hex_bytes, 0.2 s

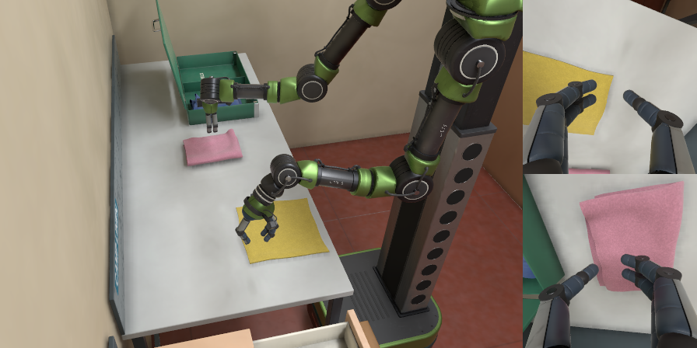R -187 1055 1537, -3 99 14, 20 14 -97, 32, tips 0 -25 145, 12 24 146, -12 24 146. L -7 1025 931, -5 100 -2, -92 -5 -40, 37, tips 0 28 146, 12 -27 147, -12 -27 147. Base. Camera 1953, 0 65 76, 100 -1 0

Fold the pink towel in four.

7F37B48337C77FA801BF9800800800800800800800800800800800800800800800B45800800800800800800800800800800800800
